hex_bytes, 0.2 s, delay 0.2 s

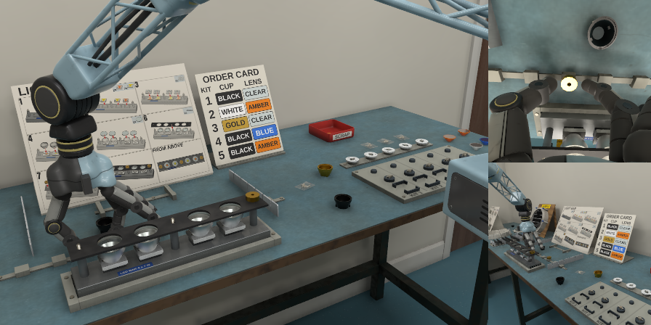R -306 474 779, 0 100 0, 89 0 46, 38, tips 0 -32 175, 30 125 157, 0 29 178, -30 124 157. Base. Camera 1308, -2 39 92, 100 4 0

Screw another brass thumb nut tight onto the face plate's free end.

7FE805806800800800C128008008008008008008007E97FD800800800800800800
